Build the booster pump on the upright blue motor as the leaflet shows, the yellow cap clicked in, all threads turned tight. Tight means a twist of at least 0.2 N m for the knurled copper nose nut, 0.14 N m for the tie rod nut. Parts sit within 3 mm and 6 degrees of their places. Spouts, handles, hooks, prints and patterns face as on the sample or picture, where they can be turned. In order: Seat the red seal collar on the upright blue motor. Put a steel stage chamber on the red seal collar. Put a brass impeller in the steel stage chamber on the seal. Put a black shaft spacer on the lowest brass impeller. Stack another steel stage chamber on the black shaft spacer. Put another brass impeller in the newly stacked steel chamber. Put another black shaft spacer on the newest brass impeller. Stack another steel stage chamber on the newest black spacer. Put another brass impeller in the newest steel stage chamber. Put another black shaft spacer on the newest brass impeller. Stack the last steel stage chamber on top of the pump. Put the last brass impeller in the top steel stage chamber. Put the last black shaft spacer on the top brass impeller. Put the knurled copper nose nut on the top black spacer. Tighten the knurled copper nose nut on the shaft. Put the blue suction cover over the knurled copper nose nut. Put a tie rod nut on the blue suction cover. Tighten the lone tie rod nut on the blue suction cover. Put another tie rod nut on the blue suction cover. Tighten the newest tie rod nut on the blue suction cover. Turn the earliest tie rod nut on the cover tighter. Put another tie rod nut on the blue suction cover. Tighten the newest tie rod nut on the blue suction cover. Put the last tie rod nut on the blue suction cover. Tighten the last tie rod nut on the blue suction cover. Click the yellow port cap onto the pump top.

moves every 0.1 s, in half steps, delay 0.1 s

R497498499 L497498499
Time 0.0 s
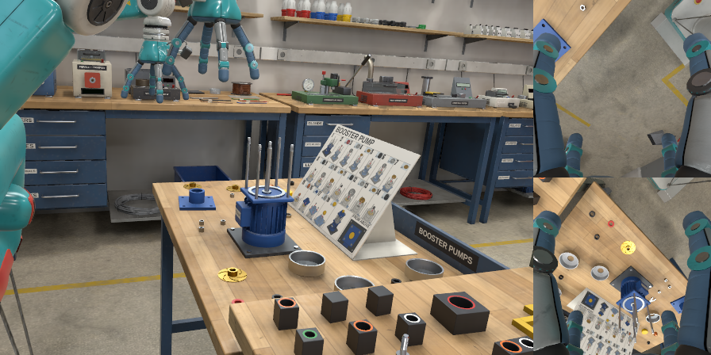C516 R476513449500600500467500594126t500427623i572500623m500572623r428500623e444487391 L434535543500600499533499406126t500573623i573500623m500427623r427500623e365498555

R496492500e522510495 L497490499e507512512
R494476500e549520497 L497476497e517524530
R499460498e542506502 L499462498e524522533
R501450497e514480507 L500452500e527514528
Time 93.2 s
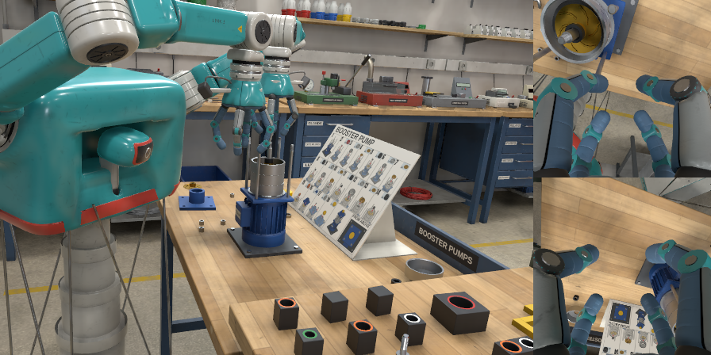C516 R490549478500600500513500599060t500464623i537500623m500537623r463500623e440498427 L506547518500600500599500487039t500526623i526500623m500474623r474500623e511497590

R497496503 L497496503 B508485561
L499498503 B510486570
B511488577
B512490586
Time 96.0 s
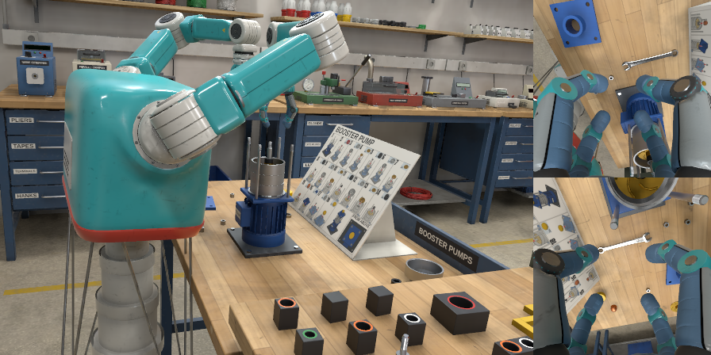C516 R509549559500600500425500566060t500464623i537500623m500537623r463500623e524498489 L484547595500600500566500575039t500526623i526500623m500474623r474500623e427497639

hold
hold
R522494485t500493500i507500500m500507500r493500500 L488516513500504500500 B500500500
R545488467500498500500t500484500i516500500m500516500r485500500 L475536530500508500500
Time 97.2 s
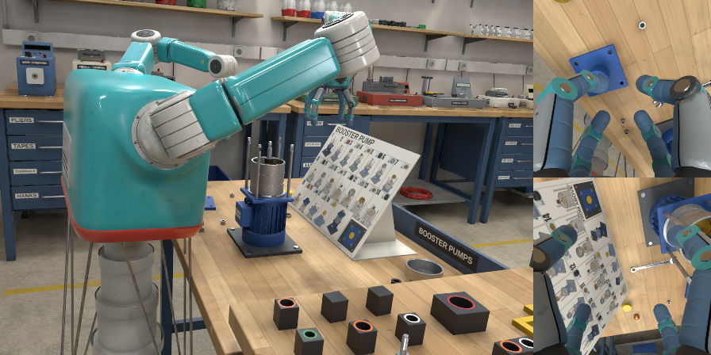C516 R542541536500600500423500563103t500442623i558500623m500558623r442500623e535499465 L468575617500600500579500561039t500526623i526500623m500474623r474500623e404511648

R587496438 L451572559502516499500
R587502438e510512466 L453572558502514499500
R588512440500498500500e509514470 L455572559500514500500
R588520440e512520476 L455572559500516500500
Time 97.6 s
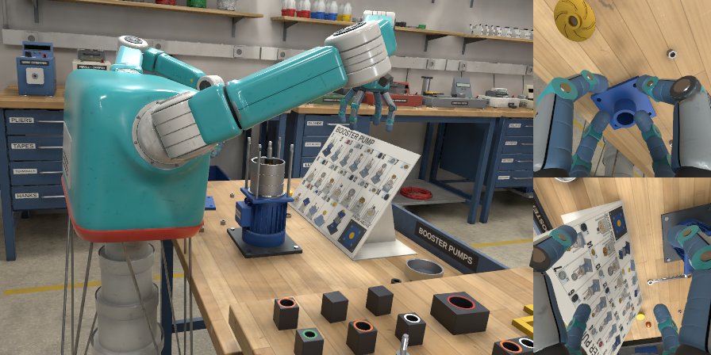C516 R562541523500600500422500562103t500442623i558500623m500558623r442500623e538503457 L458591630500600500586500551039t500526623i526500623m500474623r474500623e392517648

R582534443500498500500 L454568558502516499500
R579546444499498498500 L457564554502514499500
R572560449499498498500 L466552544500512500500
R565570454 L474538530500508500500
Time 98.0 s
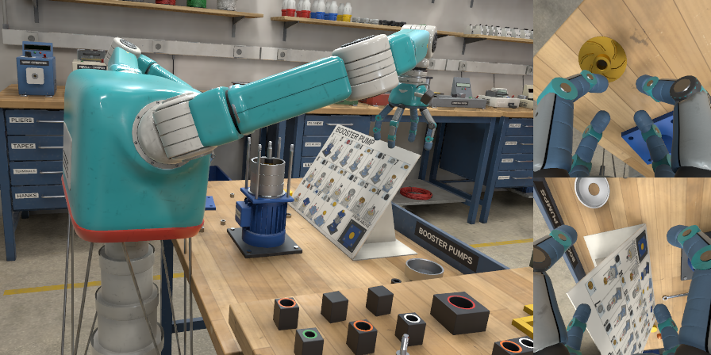C516 R583550509500600500420500560103t500442623i558500623m500558623r442500623e541511451 L448608644500600500592500540039t500526623i526500623m500474623r474500623e385520647

R556582462500498500500 L486518514
R544590469e511546491 L495504504
R533596476e510544492
R525600481e508546493
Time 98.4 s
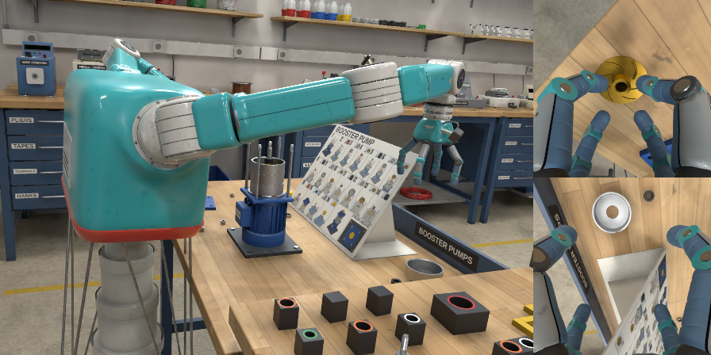C516 R594569501499600500420500560103t500442623i558500623m500558623r442500623e544521450 L446612647500600500593500538039t500526623i526500623m500474623r474500623e385520647

R516604487
R511604491499498498500
R504606494 L499496498500502500500
R501600497
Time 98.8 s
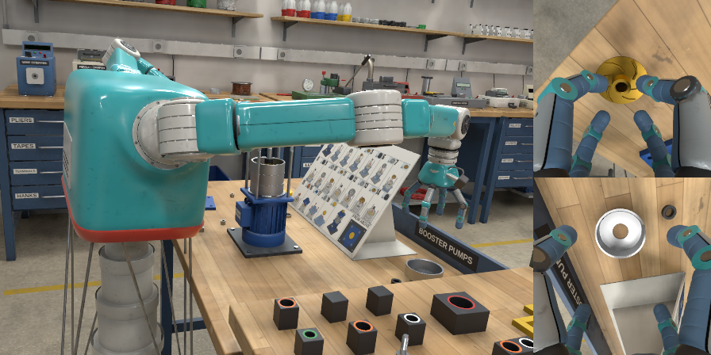C516 R598590499500600500419500559103t500442623i558500623m500558623r442500623e546530450 L446612647500600500592500538039t500526623i526500623m500474623r474500623e385520647

R499578498502500499500
R497554499
R497526499 L498498501
R498506501
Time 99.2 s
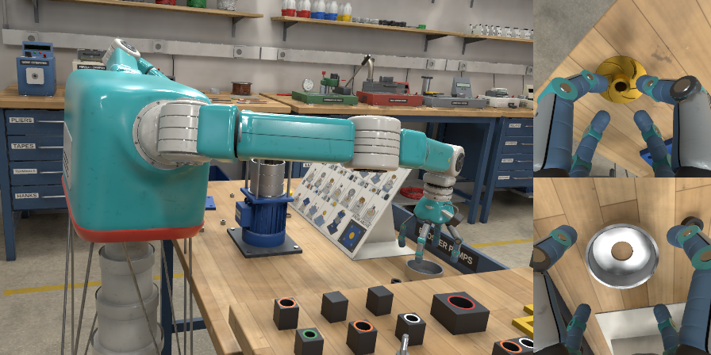C516 R598608499500600500419500559103t500442623i558500623m500558623r442500623e546540450 L446612647500600500593500537039t500526623i526500623m500474623r474500623e385520647

hold
hold
R498520496e500504504
R500542496t500505500i496500500m500497500r503500500
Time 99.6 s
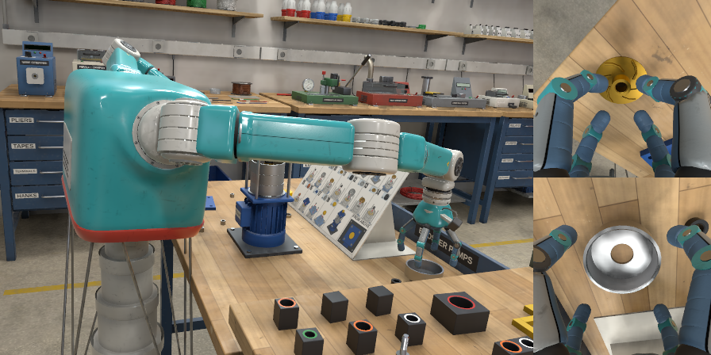C516 R598610499500600500419500559103t500442623i558500623m500558623r442500623e546541451 L446612647500600500593500537039t500526623i526500623m500474623r474500623e385520647

R498542496t500513500i488500500m500489500r511500500
R499528498i488500500m500489500r511500500
Ri488500500m500489500r511500500
R500500500t500504500i490500500m500489500r511500500
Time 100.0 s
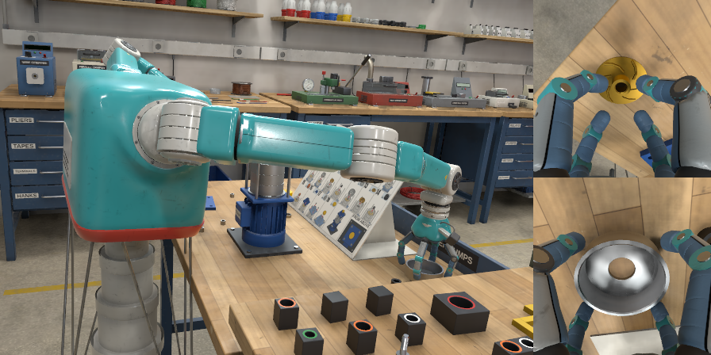C516 R598618498500600500419500559086t500452624i550500623m500551623r450500623e546545452 L446612647500600500593500537039t500526623i526500623m500474623r474500623e385520647

Rt500491500i499500500m500500499r499500500
Rt500498500i491500499m500492499r509500499
Rt500506499i481500497m500482497r519500497
Rt500516498i474500494m500474495r527500494
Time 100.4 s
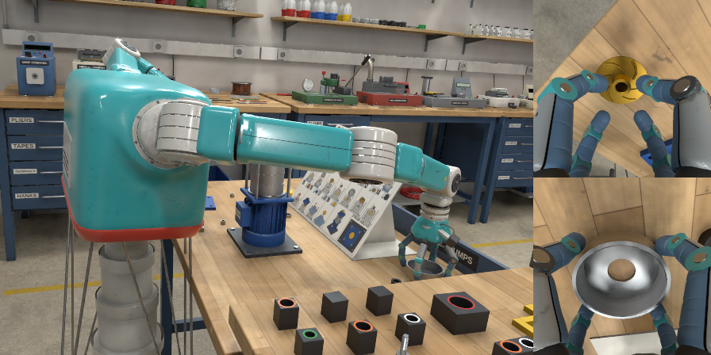C516 R598618498500600500419500559084t500449624i546500623m500547623r453500623e546545452 L446612647500600500593500537039t500526623i526500623m500474623r474500623e385520647

R497496499t500513499i475500495r526500495
Ri475500495
hold
hold
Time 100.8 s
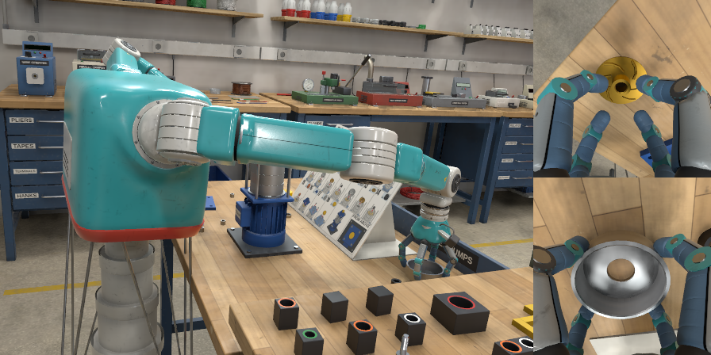C516 R598618498500600500419500559078t500453623i544500623m500545623r454500623e546545452 L446612647500600500593500537039t500526623i526500623m500474623r474500623e385520647

R498470501
R498442501
R494414502500502500500
R488400503
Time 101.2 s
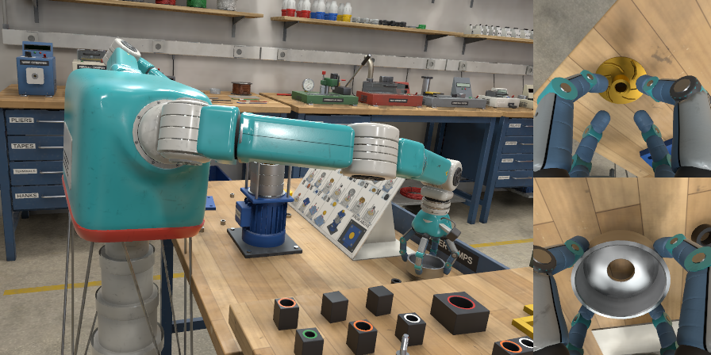C516 R598613498500600500419500559078t500453623i544500623m500545623r454500623e546542451 L446612647500600500593500537039t500526623i526500623m500474623r474500623e385520647

R483392507500504500500e498440484
R478394509500504500500e494440485
R470394512500504500500e493442488
R463398515500506500500e491446489
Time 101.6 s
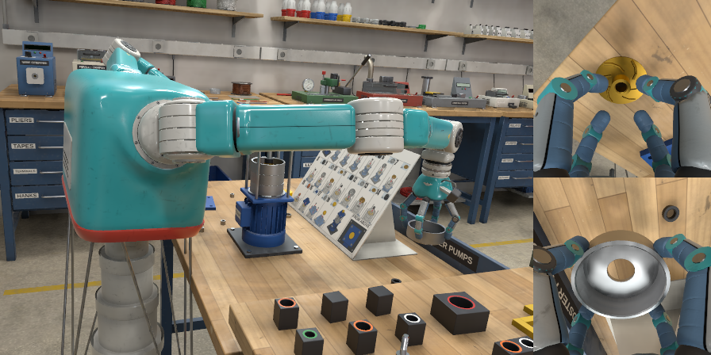C516 R594588500500600500421500561078t500453623i544500623m500545623r454500623e545526446 L446612647500600500593500537039t500526623i526500623m500474623r474500623e385520647

R455404516500508500500e488448487
R450404520500510500500
R441412524500512500500
R435418527501512502500
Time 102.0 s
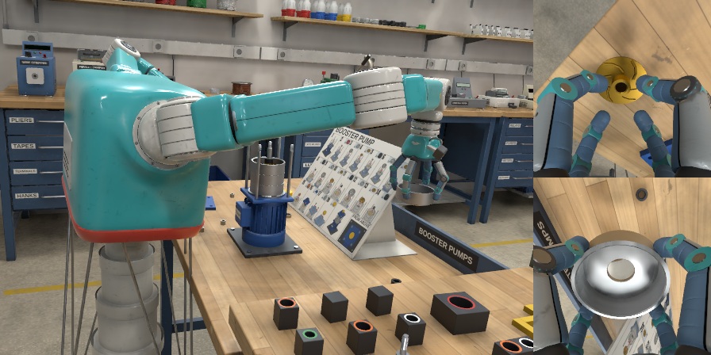C516 R586571503500600500424500565078t500453623i544500623m500545623r454500623e543518445 L446612647500600500593500537039t500526623i526500623m500474623r474500623e385520647

R429424527501512502500
R423430529500514500500e486458502
R419438533500516500500e483456507
R415446535500516500500
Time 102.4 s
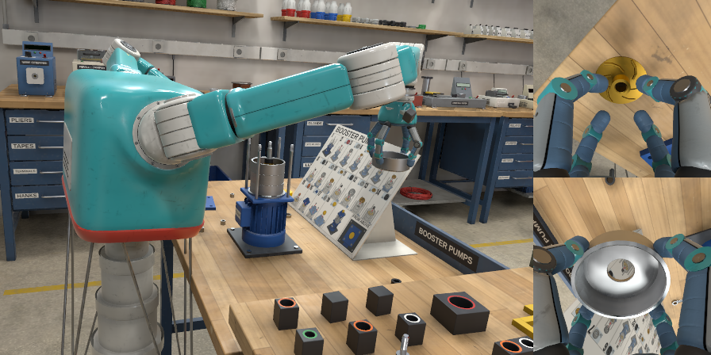C516 R571555510500600500431500573078t500453623i544500623m500545623r454500623e540509444 L446612647500600500593500537039t500526623i526500623m500474623r474500623e385520647

R410454535500516500500i475501495r526501495
R409458535501516502500i475501495r526501495
R406466539501516502500i475501495r526501495
R404474539500518500500i475501495r526501495e484468528
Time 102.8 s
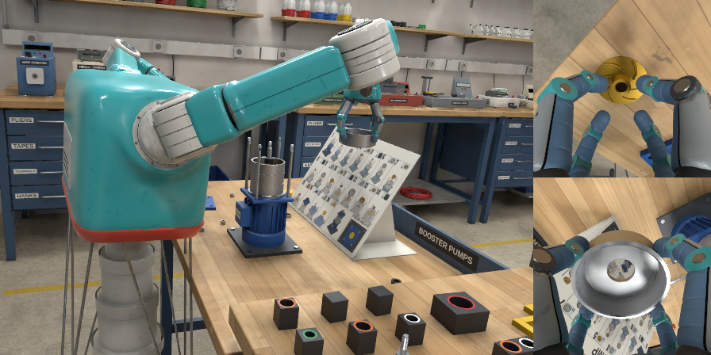C516 R551545517500600500441500580078t500453623i544500623m500545623r454500623e537502447 L446612647500600500593500537039t500526623i526500623m500474623r474500623e385520647

R404480539500518500500i475502495r526502495e481466532
R401484538500518500500i475502495r526502495
R401494538501518502500i475502495r526502495
R404500539501518502500i475502495r526502495
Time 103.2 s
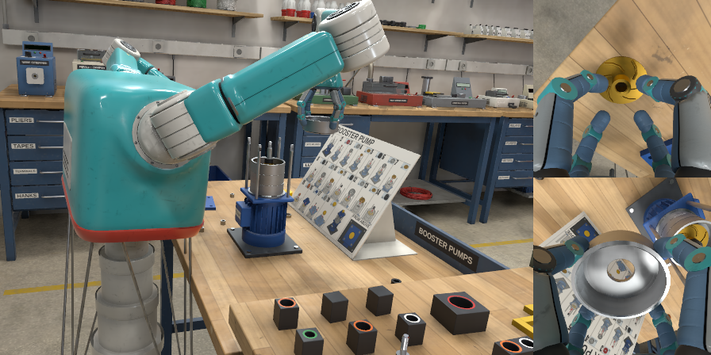C516 R530541526501600500452501588078t500453623i544500623m500545623r454500623e533495454 L446612647500600500593500537039t500526623i526500623m500474623r474500623e385520647

R407510536500518500500i475502495r526502495
R412520534500516500500i475502495r526502495e478482548
R436526524500512500500i475502495r526502495e485490537
R460528514500508500500i475502495r526502495e493498525
